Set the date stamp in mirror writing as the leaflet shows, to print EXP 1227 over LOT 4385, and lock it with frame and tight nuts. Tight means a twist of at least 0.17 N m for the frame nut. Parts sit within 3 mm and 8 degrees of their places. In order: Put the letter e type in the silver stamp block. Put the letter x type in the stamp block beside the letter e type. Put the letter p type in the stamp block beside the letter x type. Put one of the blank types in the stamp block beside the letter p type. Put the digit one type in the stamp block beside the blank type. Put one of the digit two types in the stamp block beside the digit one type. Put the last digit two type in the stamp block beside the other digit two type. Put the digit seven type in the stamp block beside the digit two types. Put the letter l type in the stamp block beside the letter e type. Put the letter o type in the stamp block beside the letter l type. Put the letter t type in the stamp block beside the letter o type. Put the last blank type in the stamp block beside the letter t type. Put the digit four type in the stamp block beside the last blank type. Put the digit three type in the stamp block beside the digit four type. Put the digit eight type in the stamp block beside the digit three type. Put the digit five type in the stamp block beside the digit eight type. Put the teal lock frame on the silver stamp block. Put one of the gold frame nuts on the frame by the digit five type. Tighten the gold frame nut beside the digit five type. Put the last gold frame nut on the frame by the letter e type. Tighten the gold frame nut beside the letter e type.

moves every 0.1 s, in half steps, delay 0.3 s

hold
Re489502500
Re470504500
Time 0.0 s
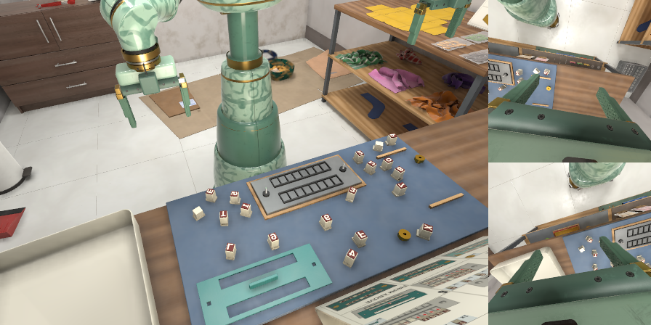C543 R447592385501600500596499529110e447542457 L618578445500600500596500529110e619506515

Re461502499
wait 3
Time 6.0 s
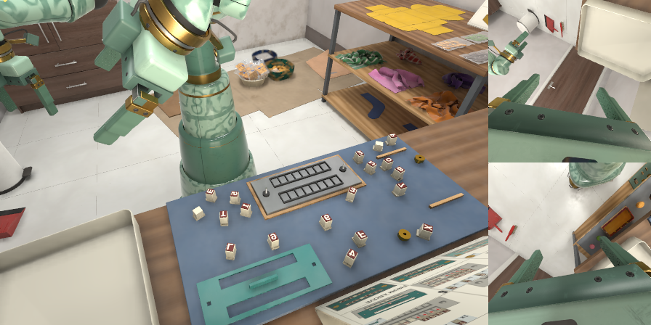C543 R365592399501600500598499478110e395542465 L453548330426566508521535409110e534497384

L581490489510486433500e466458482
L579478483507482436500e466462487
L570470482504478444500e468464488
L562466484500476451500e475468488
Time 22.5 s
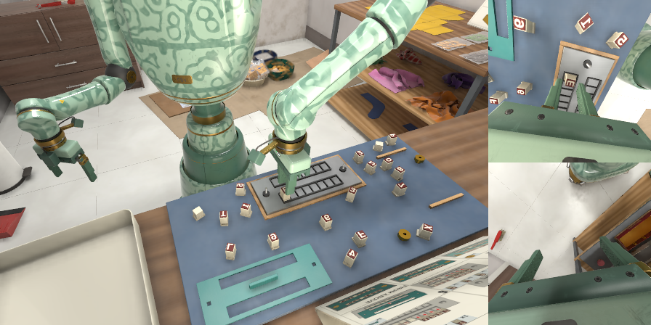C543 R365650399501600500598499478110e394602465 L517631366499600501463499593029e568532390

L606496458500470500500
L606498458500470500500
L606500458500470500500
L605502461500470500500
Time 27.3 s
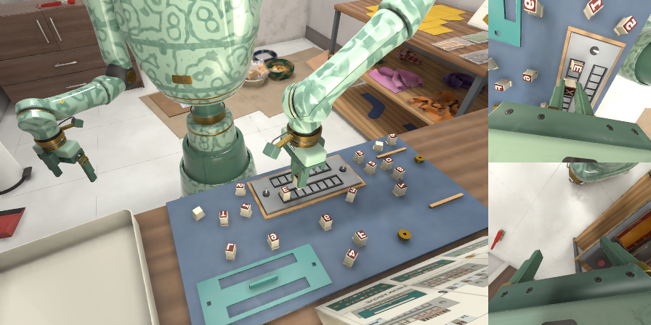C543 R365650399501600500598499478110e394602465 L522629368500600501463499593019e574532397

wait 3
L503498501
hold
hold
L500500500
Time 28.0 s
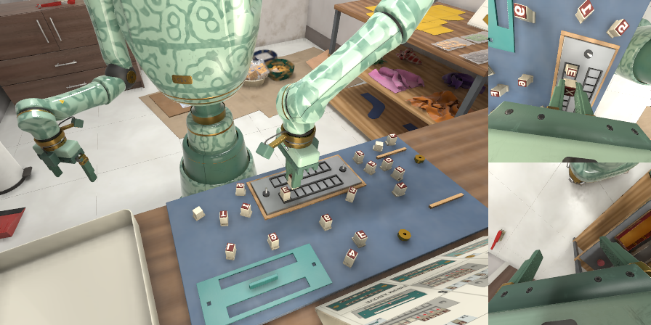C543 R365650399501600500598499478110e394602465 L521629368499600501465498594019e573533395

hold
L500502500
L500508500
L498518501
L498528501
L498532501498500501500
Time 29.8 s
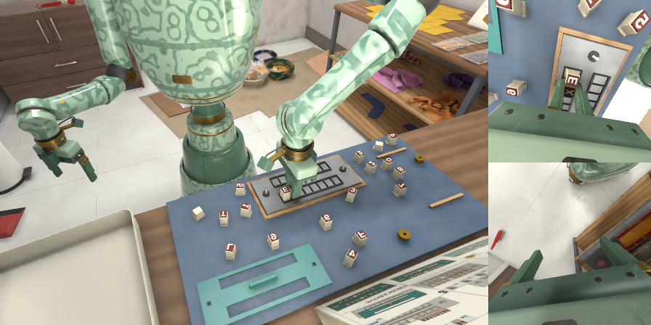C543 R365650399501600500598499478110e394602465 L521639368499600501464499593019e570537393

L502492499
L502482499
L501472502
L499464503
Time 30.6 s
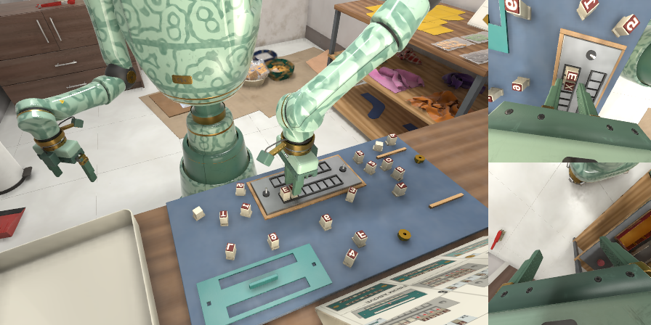C543 R365650399501600500598499478110e394602465 L521634368499600501464499593029e572535394

L592494557500458500500
L598496561500454500500
L598498561502452499500
L600500562502452499500
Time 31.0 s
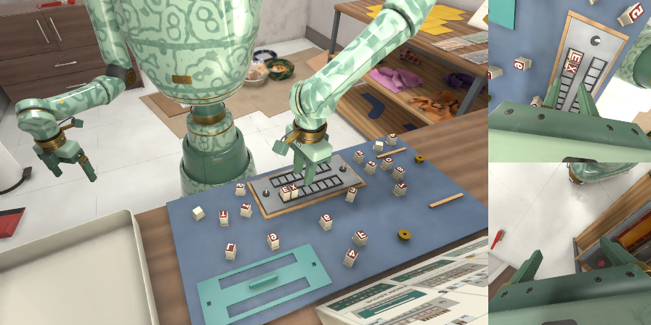C543 R365651399501600500598499478110e394602465 L530630374499600500451499587032e580533404

L600500562500454500500
L603500564500454500500
L600502562500452500503
L600504562502452499500
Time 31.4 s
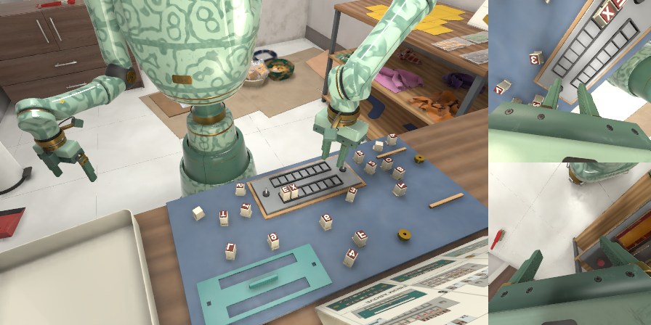C543 R365651399501600500598499478110e394602465 L550629387499600500424499566032e590529426

L600504562502454499500e499484577
L600506560500454500500e496490573
L600508560499454498500e493496566
L597508559499454498500e492496556
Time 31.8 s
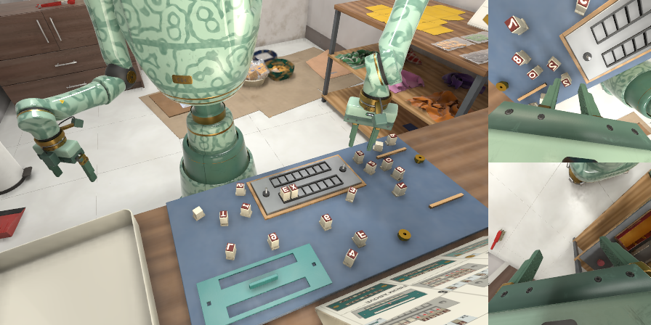C543 R365650399501600500598499478110e394602465 L571630400498600500406498535035e592524447

L579510549500462500500e494502536
L554510534500474500500e495506523
L529508517501486497500
L511504507
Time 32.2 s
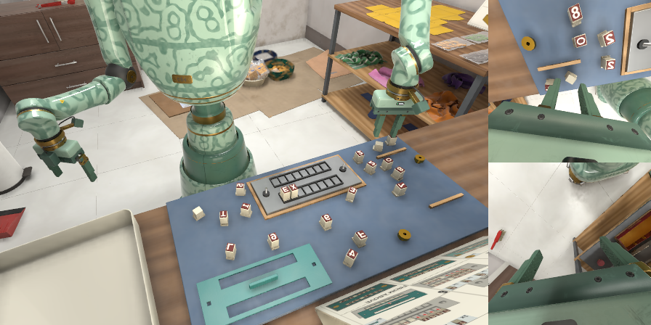C543 R365650399501600500598499478110e394602465 L592631413499600499400499502035e591522461

L503500501500500500500
hold
hold
hold
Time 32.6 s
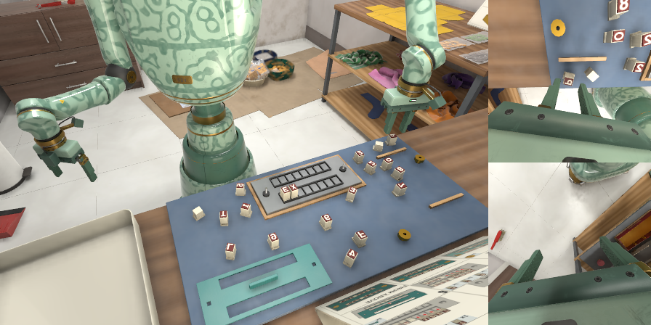C543 R365650399501600500598499478110e394602465 L600633418499600500401499489035e590523463

hold
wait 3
L498516501
L498532501
L500538500
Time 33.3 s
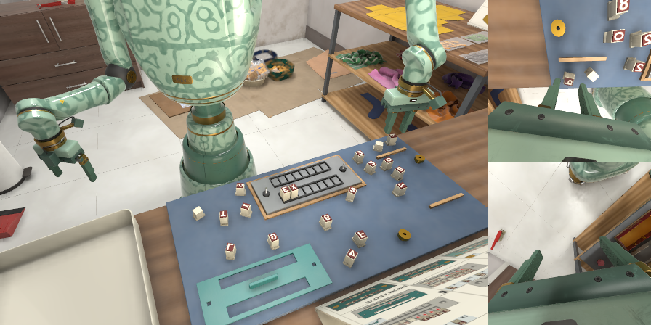C543 R365650399501600500598499478110e394602465 L600633418499600499401499489035e590523463

L503532501
L500522500
L498510501500500500477
hold
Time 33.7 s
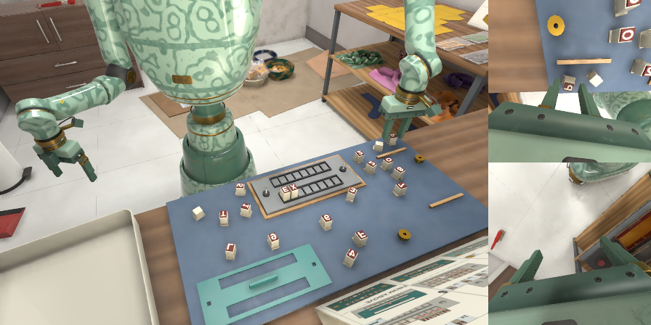C543 R365650399501600500598499478110e394602465 L600640418498600499401498489035e591526460

hold
hold
L500498500
L500486500500500500492
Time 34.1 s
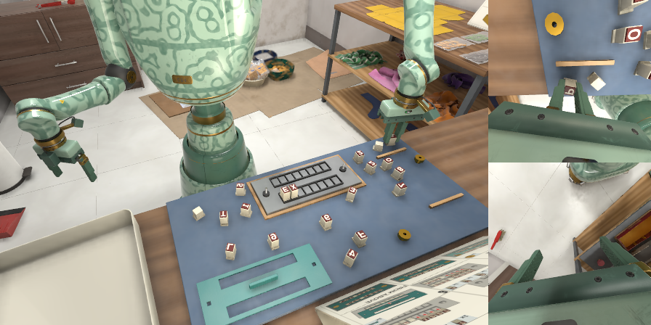C543 R365650399501600500598499478110e394602465 L600642418498600500401498489019e591528458

L501472502
L500458500e495480529
L497450499500498500500
L485460493500490500500
L468478482500478500500
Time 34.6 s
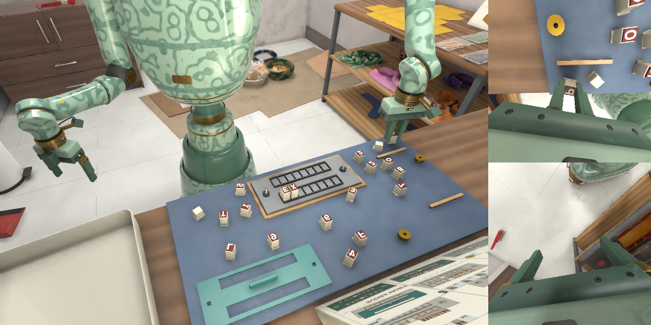C543 R365650399501600500598499478110e394602465 L600639418499600500401498489019e591526460

L439484460500456500500
L412484442500438500500e505516477
L396486435500430500500e506530462
L393488431500424500500e507530449
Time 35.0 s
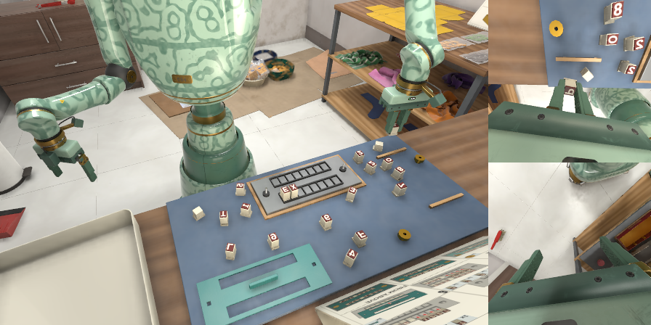C543 R365650399501600500598499478110e394602465 L597631416499600499402499481019e590522464

L393490431500424500500e507514417
L393492431498424501500e503498393
L389496431499422503500e497500378
L389496433501422502500e484510376
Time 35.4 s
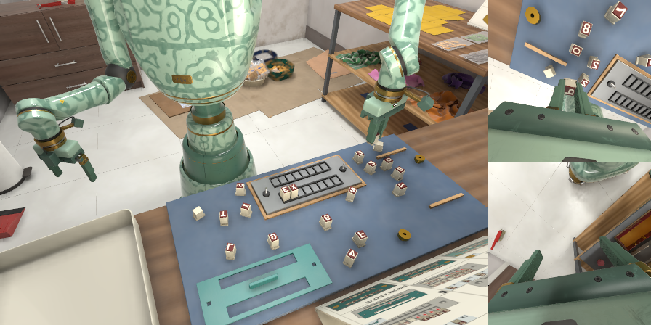C543 R365650399501600500598499478110e394602465 L576628403499600500423499437019e592527456

L389498433501424502500
L391498432500424500500
L394502433500424500500
L402506439501430502500
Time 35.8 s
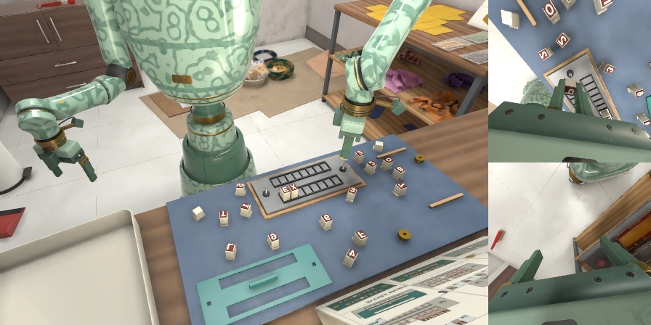C543 R365651399501600500598499478110e394602465 L554627388499600500468500405019e591528431

L425508456499448503500
L453510474498466501500
L479506488500484500500
hold
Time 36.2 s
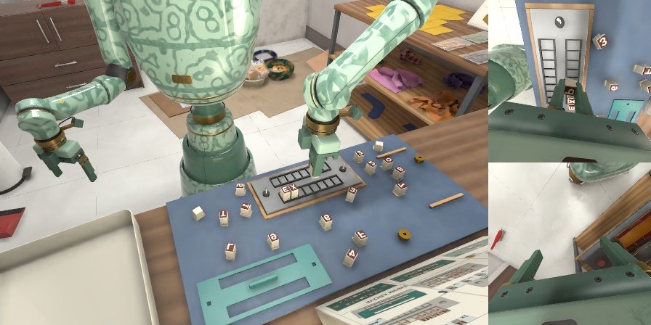C543 R365650399501600500598499478110e394602465 L532628374500600501521501402019e581532407

hold
L500498500498500501500
hold
hold
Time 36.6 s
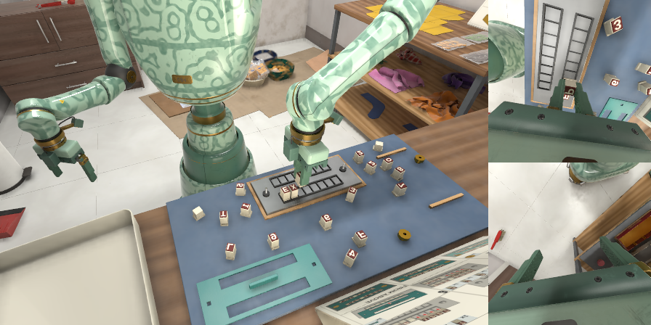C543 R365650399501600500598499478110e394602465 L526629370500600501536501407019e577534401

hold
hold
L503500501
hold
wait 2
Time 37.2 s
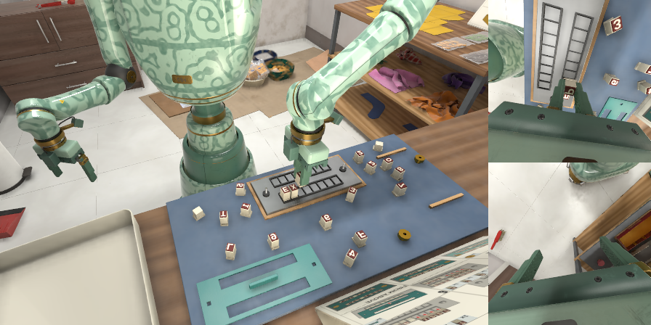C543 R365650399501600500598499478110e394602465 L526629370499600500536501407019e577534401

L501508502
L501518502
L501528502
L500532500
L500528500
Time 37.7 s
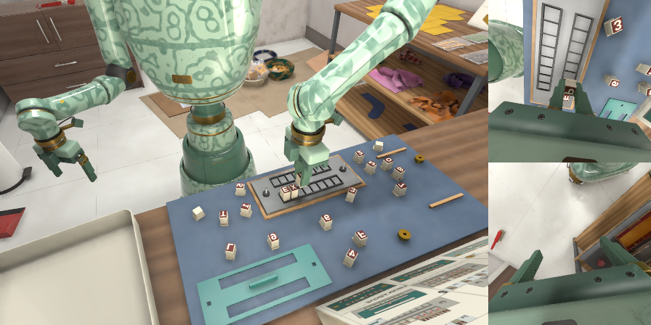C543 R365650399501600500598499478110e394602465 L526631370499600501536501407019e577535401

L498522501
L498514501
L501510502
hold
